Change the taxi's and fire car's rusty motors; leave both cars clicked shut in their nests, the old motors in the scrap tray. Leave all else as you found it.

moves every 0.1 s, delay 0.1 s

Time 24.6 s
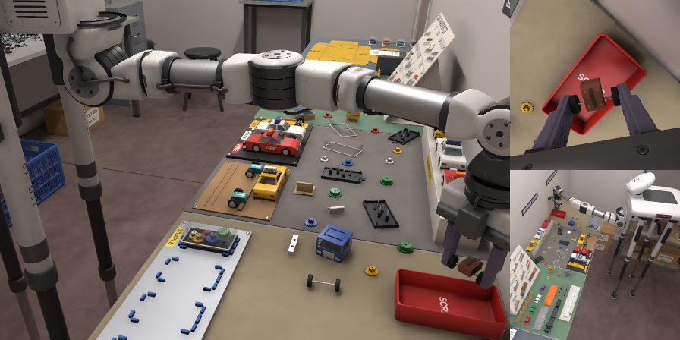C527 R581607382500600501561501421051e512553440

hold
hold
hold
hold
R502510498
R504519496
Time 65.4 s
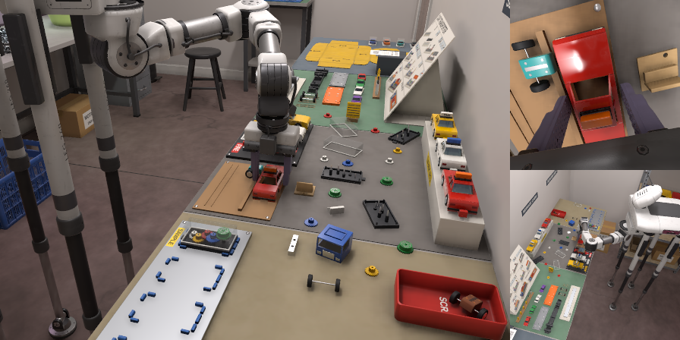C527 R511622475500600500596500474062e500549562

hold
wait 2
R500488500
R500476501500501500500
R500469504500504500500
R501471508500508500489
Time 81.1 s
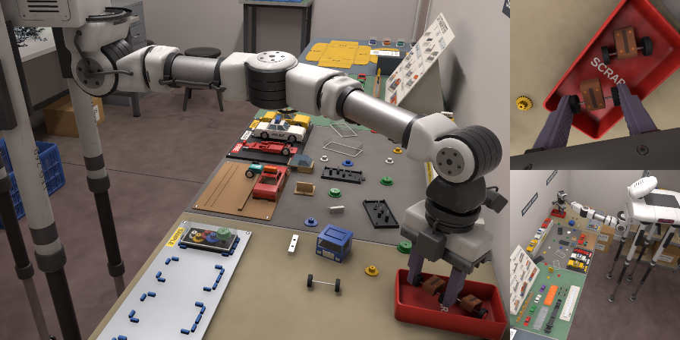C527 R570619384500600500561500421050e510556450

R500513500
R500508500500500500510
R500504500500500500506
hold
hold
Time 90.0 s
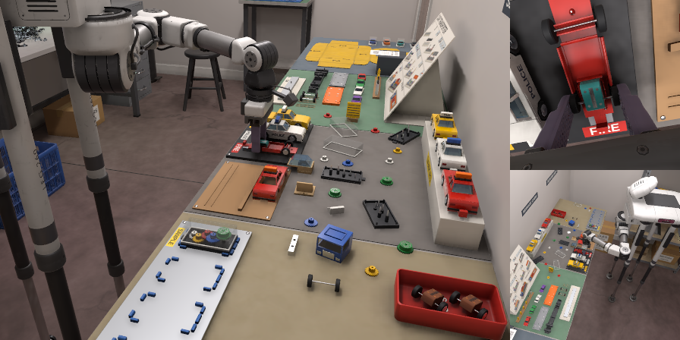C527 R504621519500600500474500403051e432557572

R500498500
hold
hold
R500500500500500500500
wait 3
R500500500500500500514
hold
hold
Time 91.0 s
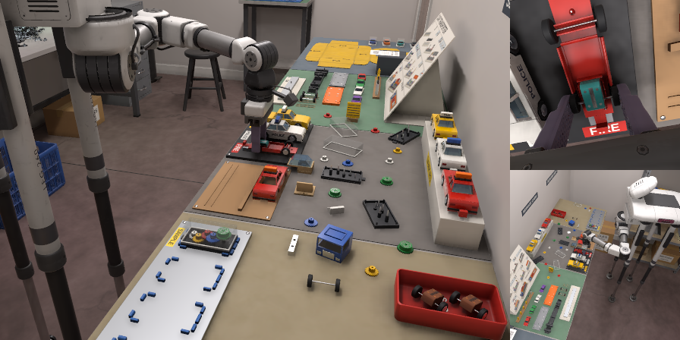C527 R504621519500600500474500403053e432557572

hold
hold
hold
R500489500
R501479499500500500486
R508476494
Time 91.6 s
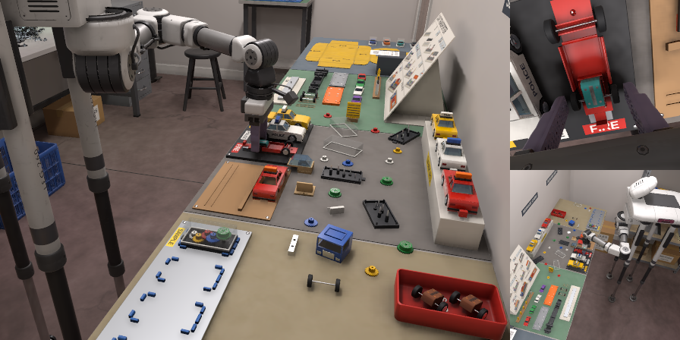C527 R504617519500600500474500403065e432555572

R516482487
R528491477
R537498469
R542501465
R542502465500501499500
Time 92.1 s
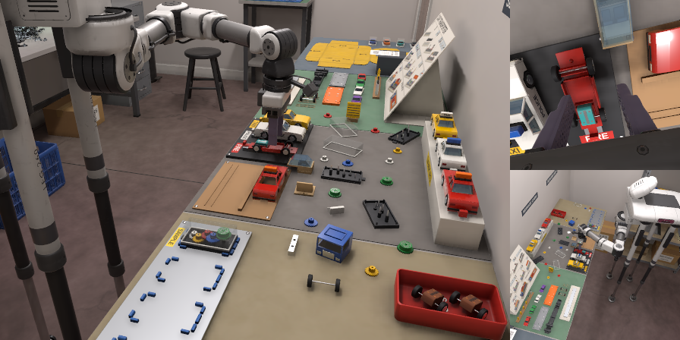C527 R516613509499600500474500403051e447552569

R538503469
R531504474
R520506484
R510508492
R503506498
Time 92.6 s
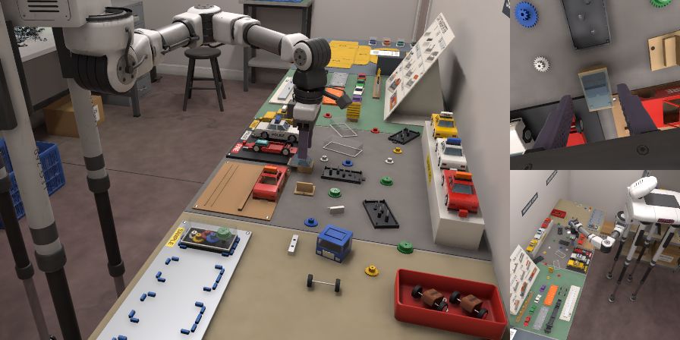C527 R532615497500600500473500404051e469553560

hold
hold
R499506500
R499513500
R499516500
R500514500
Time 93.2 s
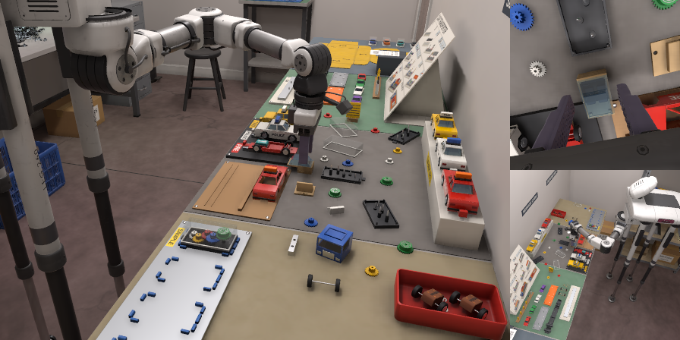C527 R532618496500600500473500404051e470554560

R500510500
R500506500500500500481
R500503500
R500502500
hold
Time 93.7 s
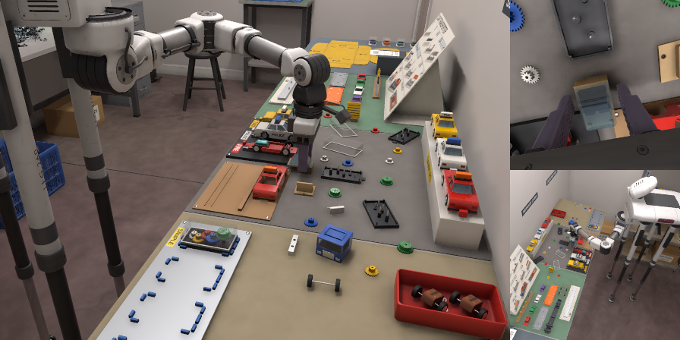C527 R531623496500600500473500404051e470557560

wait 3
R500500500500500500495
hold
hold
R500489500
R498478502
R490470512e484488508
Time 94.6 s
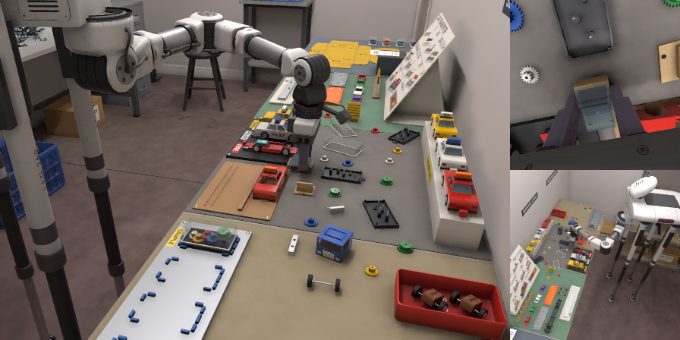C527 R532620496500600500473500404036e469555560

R481471523
R471477534499499501500
R466486539
R467497537
R474506529500500501500
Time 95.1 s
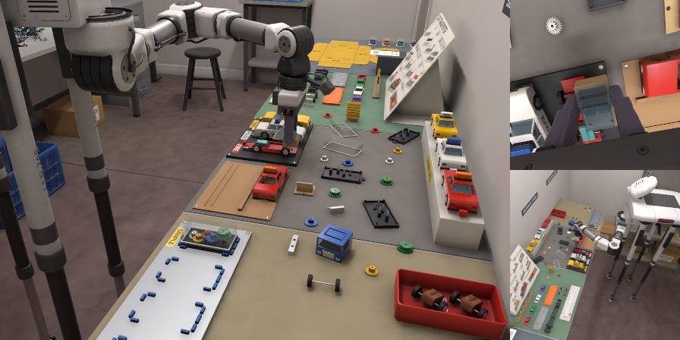C527 R521610508500600499474499403036e453551567

R485511517
R494512507
R499508501
hold
hold
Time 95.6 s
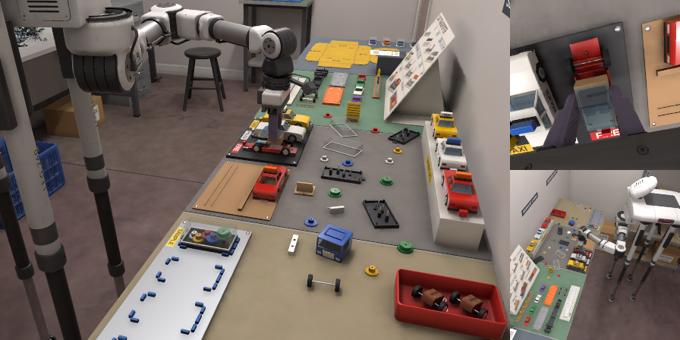C527 R514614516499600499474499403036e443553570

hold
R500503500501500500500
R500505500502500499500
R501505500
R501504501
R500505501
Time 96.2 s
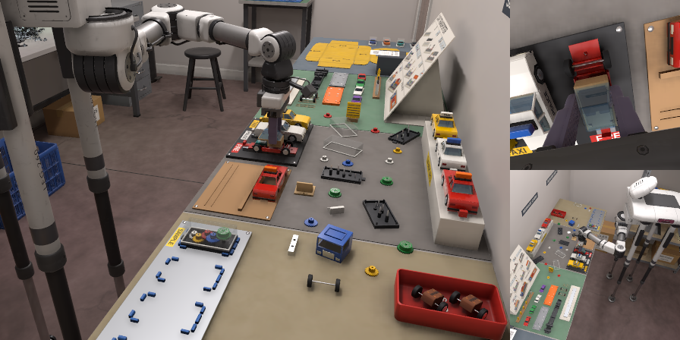C527 R514615516500600501474501403036e443553570

R499506500
R500506500
R500504500
hold
hold
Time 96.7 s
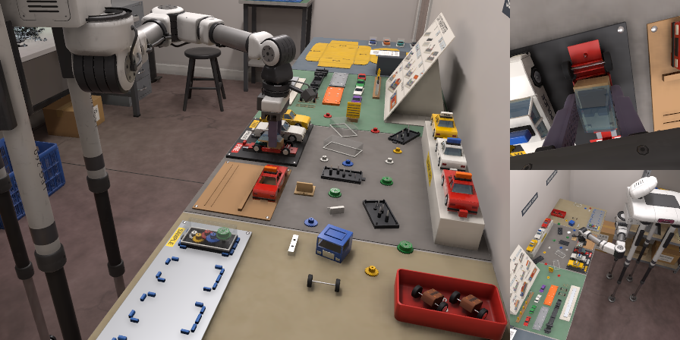C527 R514617516500600501474501403037e443554570

R500500500
R500497500
R500496501
R500495501
hold
hold
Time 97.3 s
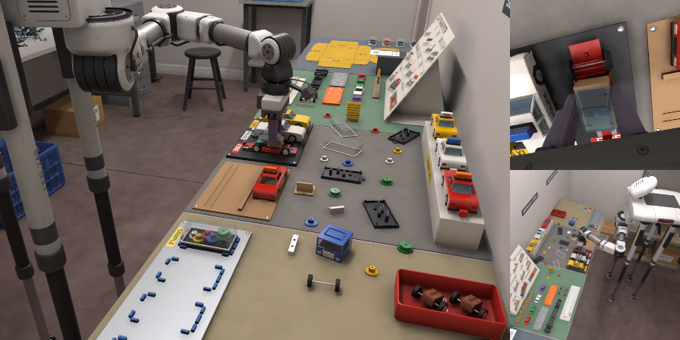C527 R514616517500600501474501403037e443553570

hold
R500500500502500500500
R501500500505500500500
R501500500506500499500
R500500500506500499500
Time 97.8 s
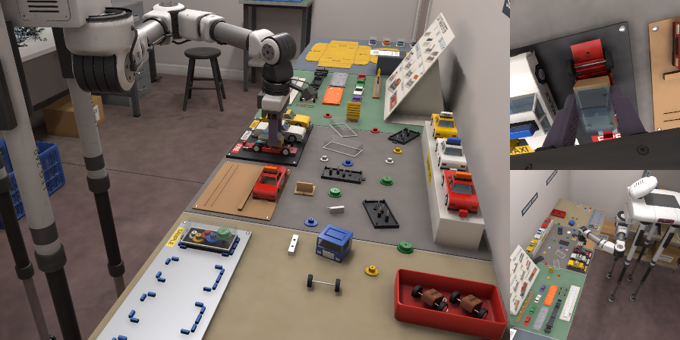C527 R514616517500600505474505404037e444552570

R500500500504500499500
R500500500
hold
hold
R500501500
R499502500500500499500
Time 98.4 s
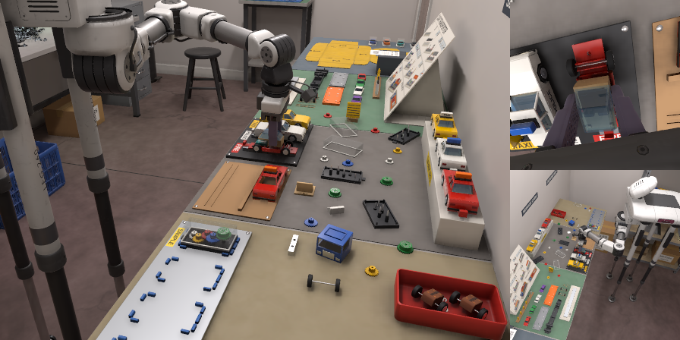C527 R514616517501600510474510404037e446551569

R499503500
R500504500
R500504500
R500504500
R500504500
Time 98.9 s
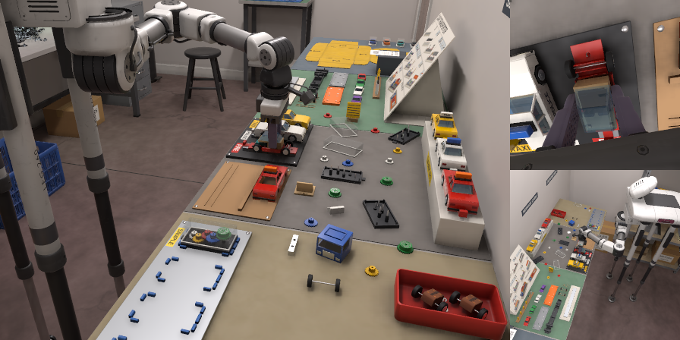C527 R514618517502599510474510404037e445551569

R500503500
hold
hold
R500501501500500500514
hold
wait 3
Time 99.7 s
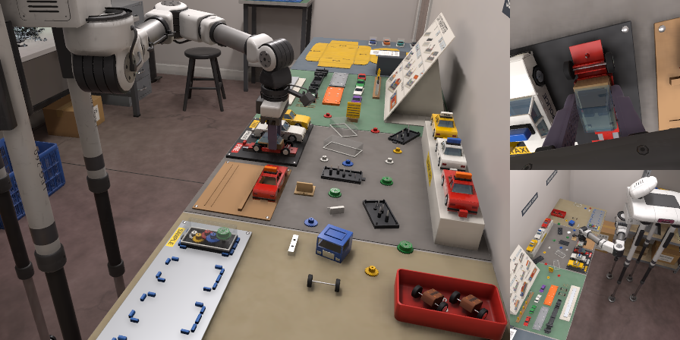C527 R514618517502599510474510404039e445552569

hold
R500500499
hold
hold
hold
R500489500
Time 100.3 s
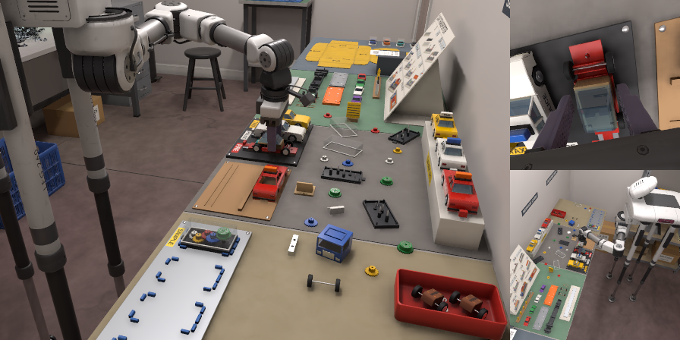C527 R514619517502599510474510404051e445552569

R500478499500499500500
R499472495499494500500
R499474489499488500511
R499483484499484500500
R499492482499482499500
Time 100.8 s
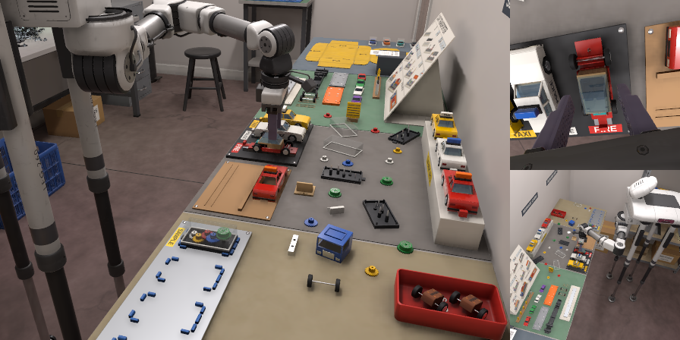C527 R513608514501600509485509402051e447546568

R498499482499480499500e512501497
R498500481499480499500
R499501481499480499500
R499500481499480499500
R499501481498480499500
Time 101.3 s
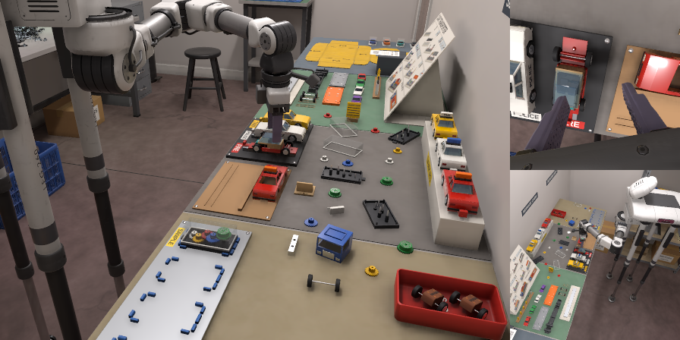C527 R513607505500600508519508402062e454545566

R499500481498480499500
R498501481499480499500
R498500481499481499500
R498501481499481499500
R499500482498480499500
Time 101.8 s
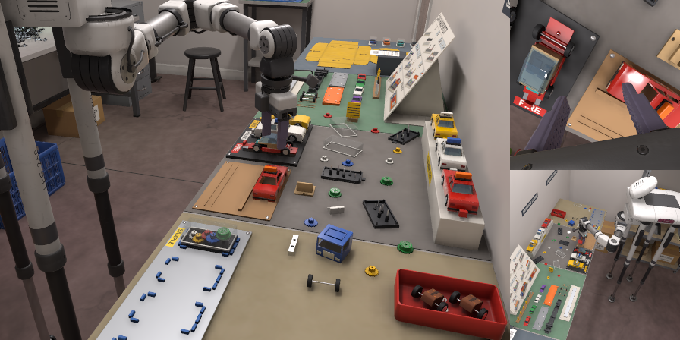C527 R512607495499600505551505414062e460544563

R499501481498480499500
R499500481499480499500
R499500481499480499500
R499500482499480499500
R499501481498480499500
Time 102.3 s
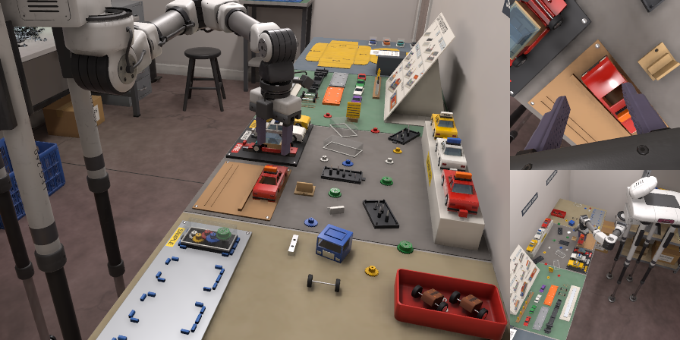C527 R511608487499600503576503435062e466542561

R499501481499480499500
R499502481499480499500
R499503482499481499500
R499505486499485499500
R499507491499490500500
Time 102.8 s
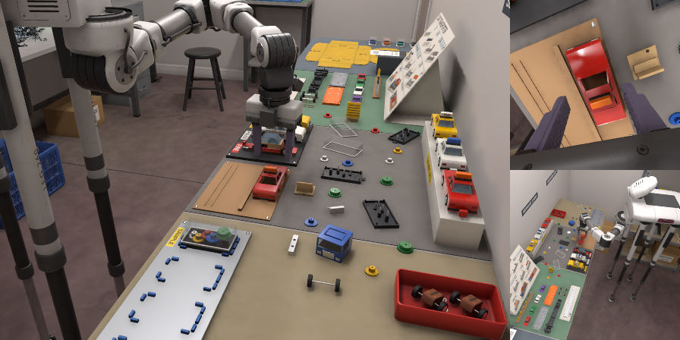C527 R511609476500600501595501467062e473541556

R499506496
hold
hold
hold
R500511499
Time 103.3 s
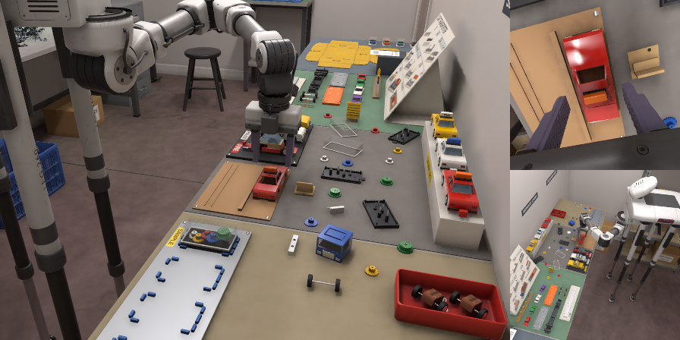C527 R511610475499600500596501473062e474541555

R499521499
R498526499
R499523500
R500517500
R500510500500500499477
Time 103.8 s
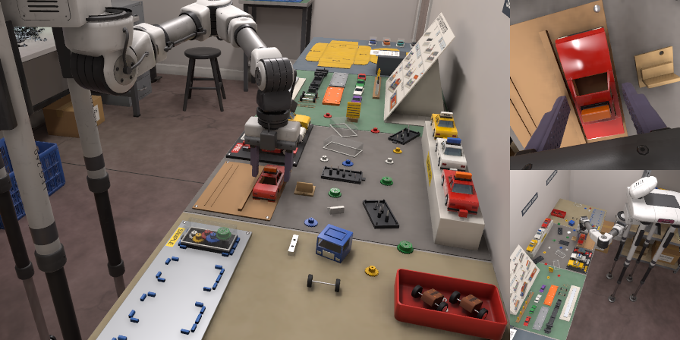C527 R510621475499600500596501473062e476546555

R500505500
hold
hold
R500500500
hold
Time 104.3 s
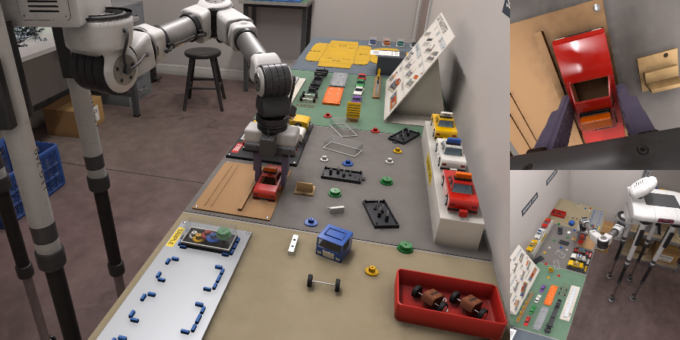C527 R510622475500600500596500473048e476547555

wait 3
R500490501
R500479502500502500500
R500473508500509500500
R500474514500515501500
R501479519500519501500
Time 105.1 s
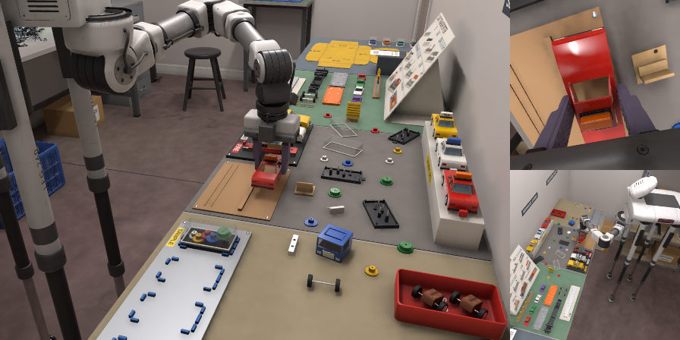C527 R510613478500600500593500463049e472543557

R501485519500520500500
R501490519500520500500
R501492518500519500500
R501494519500519501500
R501495519501520500500
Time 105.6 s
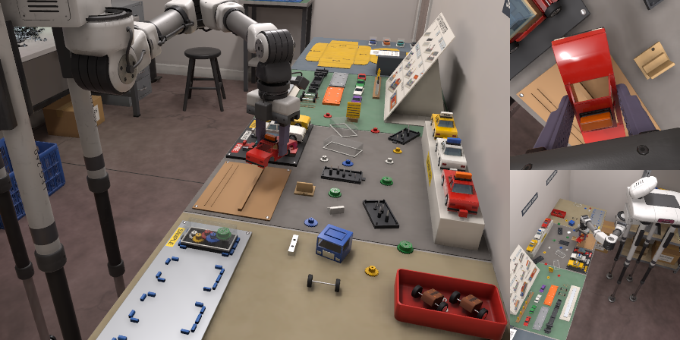C527 R511607487500600500575500434049e463542562

R501495518500520500500
R501494518500520500500
R501494519500519501500
R501495519501519500500
R500495519501519500500
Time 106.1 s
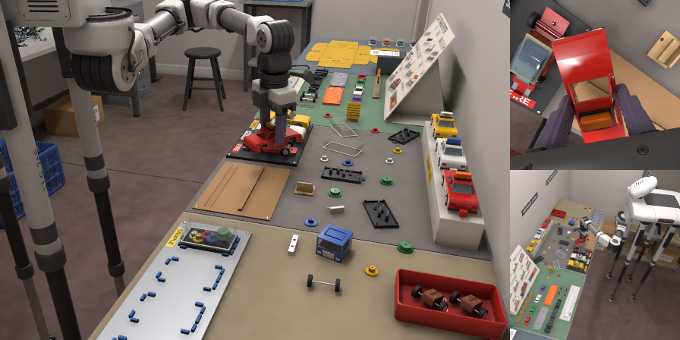C527 R511605495500600500551500414049e456544565

R500495518500520500500
R501495518500520501500
R501495518500520500500
R501495519500519500500
R501496519500519500500
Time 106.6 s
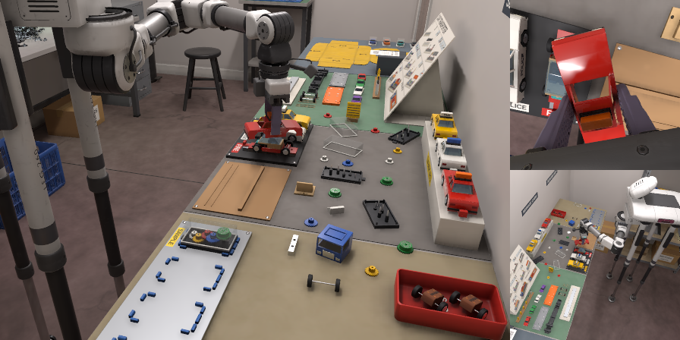C527 R511602506500600500515500401049e448546568

R501498519500520500500
R501500518500520500500
R500504518500520500500
R500510518501519500500
R500521514501514500500
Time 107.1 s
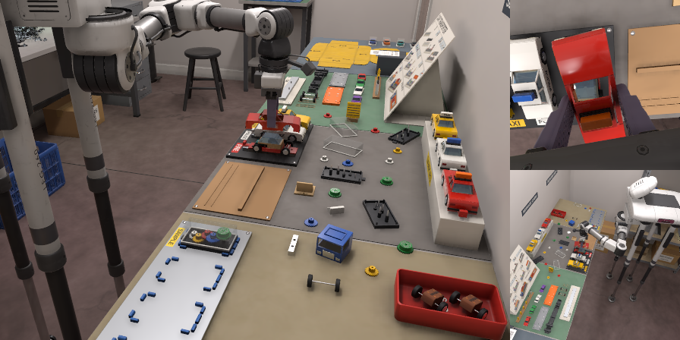C527 R512603514500600500484500401049e443549570

R501529507500508500500e497521502
R501527503e499517501
R500518501500501500500e499512501
R499508501e501503499
hold
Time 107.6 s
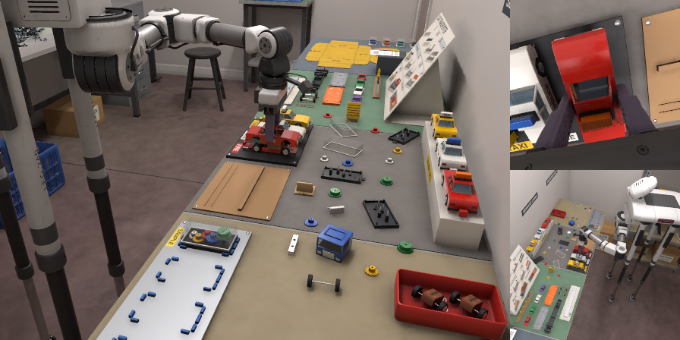C527 R512613517500600500473500404049e440556571

hold
hold
hold
R501503500
R501507500
R501508499
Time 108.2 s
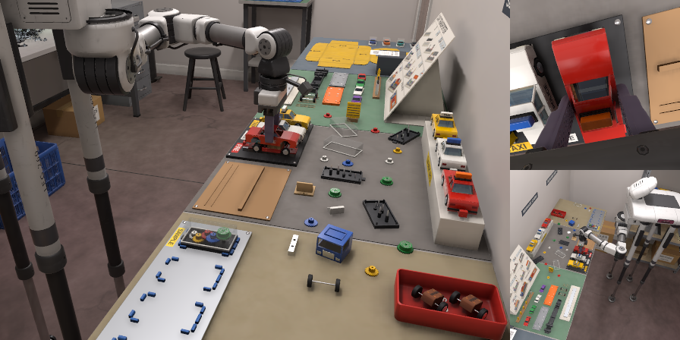C527 R512614517500600500473500404049e440556571

R500506500
R500505500
R500506500
R500505500
R500504500
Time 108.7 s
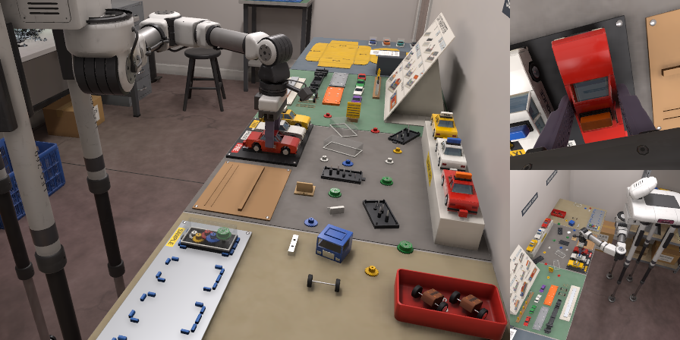C527 R512617517501600500473500404049e441558571

hold
hold
R500507500
R500512500
R500515500
R500517501
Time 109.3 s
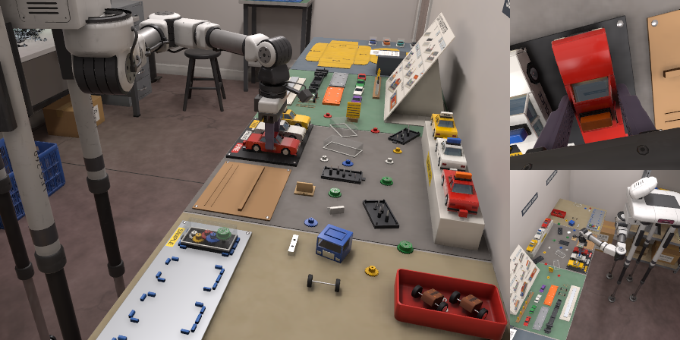C527 R512618517501600500473500404049e441559571

hold
hold
R500509500
R500503500
R500500500
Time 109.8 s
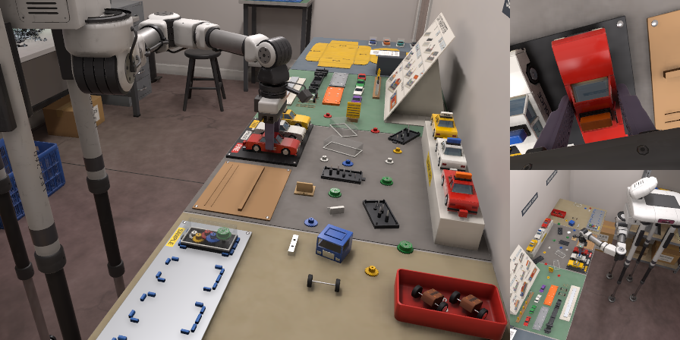C527 R512619517501600500473500404049e440559571

R500498500
hold
hold
R500500500500500500500
hold
hold
hold
R500500500500500500513
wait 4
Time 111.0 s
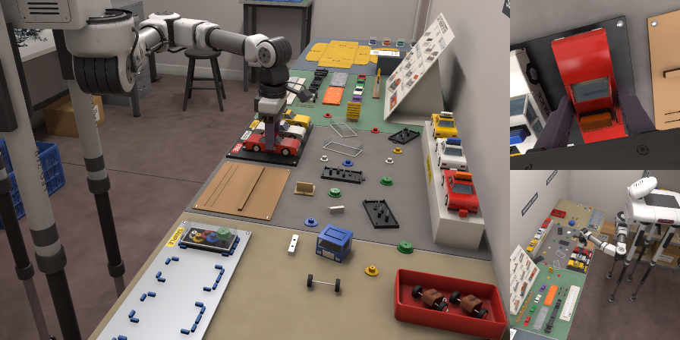C527 R512619517501600500473500404049e440559571

hold
hold
hold
R500486500501500501500
R499471500
R496454501
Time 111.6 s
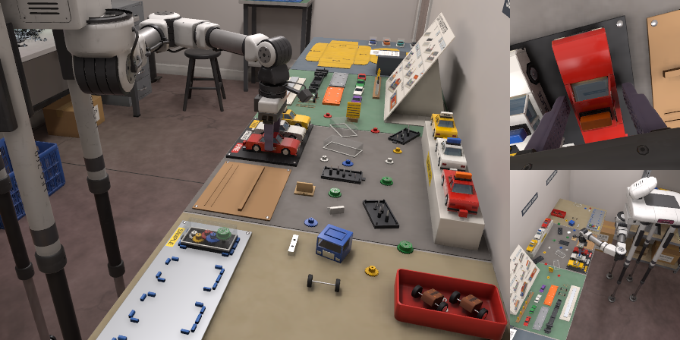C527 R512617517501600500473500404062e440558571

R491447503499500500500
R483448505
R477457506
R479471505
R486484504
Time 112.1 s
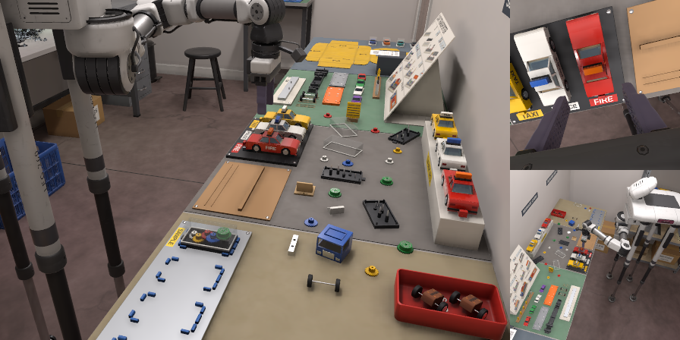C527 R505592519501600500473500404062e432545570

R494494502
hold
hold
hold
hold
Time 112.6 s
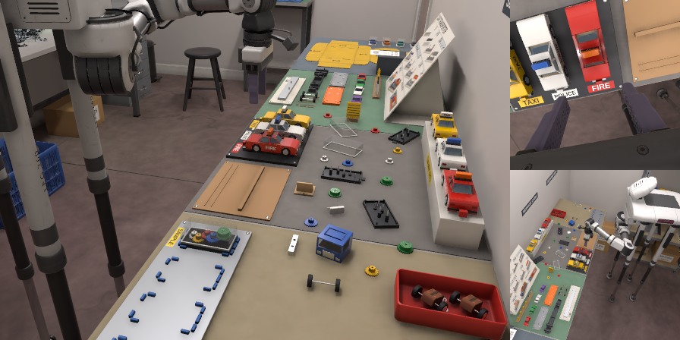C527 R503589520501600500473500404062e430544570

hold
hold
hold
hold
hold
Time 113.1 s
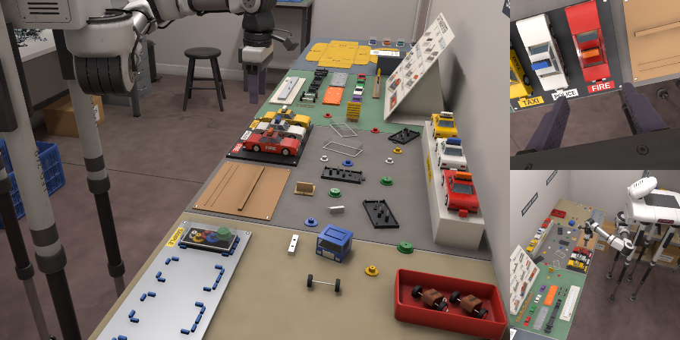C527 R503589520500600500473500404062e430544570

done
